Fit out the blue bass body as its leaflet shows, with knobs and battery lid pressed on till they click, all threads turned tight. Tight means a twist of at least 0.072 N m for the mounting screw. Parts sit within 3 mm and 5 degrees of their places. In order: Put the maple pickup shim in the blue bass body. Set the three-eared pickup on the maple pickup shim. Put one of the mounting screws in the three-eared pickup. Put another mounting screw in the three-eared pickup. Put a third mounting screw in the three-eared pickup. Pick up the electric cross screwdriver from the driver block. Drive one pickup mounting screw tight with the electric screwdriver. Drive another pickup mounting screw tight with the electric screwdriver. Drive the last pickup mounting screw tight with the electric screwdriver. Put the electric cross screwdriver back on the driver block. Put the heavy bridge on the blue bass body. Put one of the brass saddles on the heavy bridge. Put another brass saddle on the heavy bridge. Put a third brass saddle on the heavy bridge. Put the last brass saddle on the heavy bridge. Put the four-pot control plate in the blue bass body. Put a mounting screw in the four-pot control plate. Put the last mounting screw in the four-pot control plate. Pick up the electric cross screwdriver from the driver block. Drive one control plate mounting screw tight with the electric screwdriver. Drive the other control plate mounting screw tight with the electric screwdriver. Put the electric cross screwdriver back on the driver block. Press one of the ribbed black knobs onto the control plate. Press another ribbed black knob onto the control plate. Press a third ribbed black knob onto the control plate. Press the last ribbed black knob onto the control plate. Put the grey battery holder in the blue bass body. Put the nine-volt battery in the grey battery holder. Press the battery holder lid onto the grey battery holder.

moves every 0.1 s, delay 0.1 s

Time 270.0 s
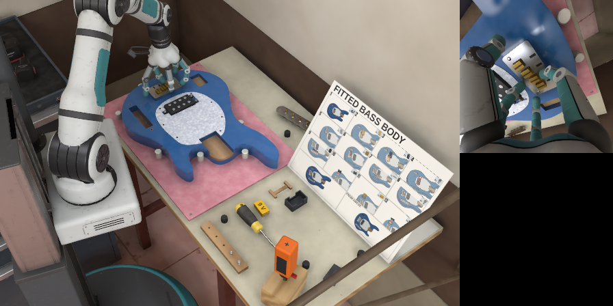C548 R440819618503600495580500560112t500416646i523493650m537551647r473537647l469490651e419693543

R503478498500499499500i520494504l487496501
R518475494500496500500i520493502l489496499
R534479488500492501500i520493501l491497498
R545488485500490501500i520493500l492497497
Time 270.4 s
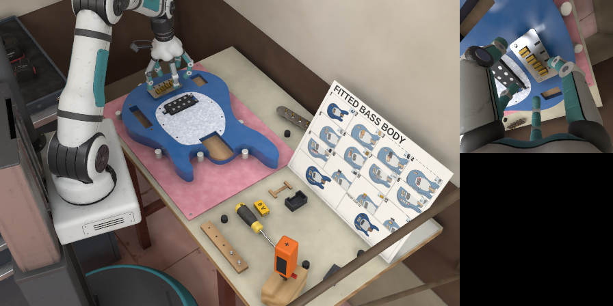C548 R448810616503600495576500565110t500419646i550485655m537551647r473536647l455486651e421689538

R549497484500489501500i520493498l491497497
R550503484500488501500i520493496l490496498
R550505483501488500500i520493495l490496498
R550505483501489500500i520493494
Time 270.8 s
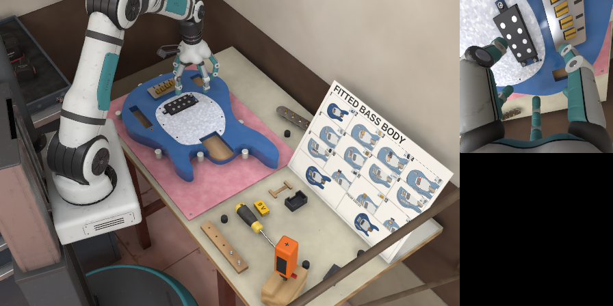C548 R470811609502600497563501577110t500419646i573476652m537551647r473536647l444482648e430690535

R550505484500489500500i518494493l496499499
R550505484500488500500i515495493
R550505484501488500500i512496493
R550505483501489500500i511496493
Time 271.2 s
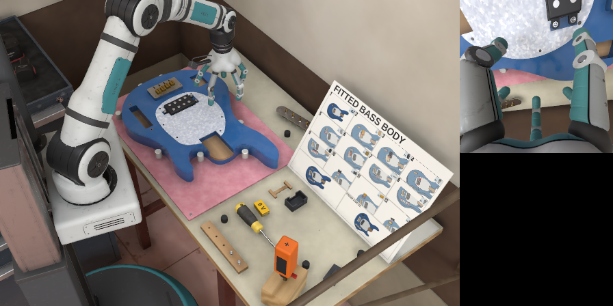C548 R492813602502600498548501587110t500419646i593470644m537551647r473536647l440481647e441695534

R549505483500489500500i511496492
R549505484500488500500i511496492
R549505484501488500500t500501500i511497491
R549505483501489500500i509497492
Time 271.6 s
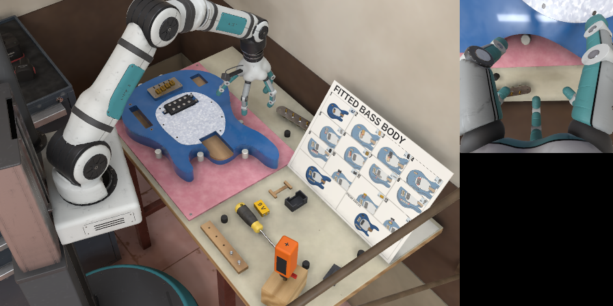C548 R514816595501600499532501595110t500420646i606465635m537551647r473536647l440481647e452702533

R549505483501489500500
R548507484501489500500
R544509486501490500500
R531511490500493500500
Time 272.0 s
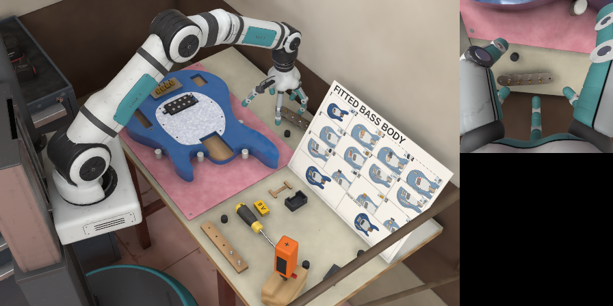C548 R535820589500600500516500599109t500421646i611464630m537551647r473536647l440481647e464712531

R517511494500496500500
R506506497
hold
hold
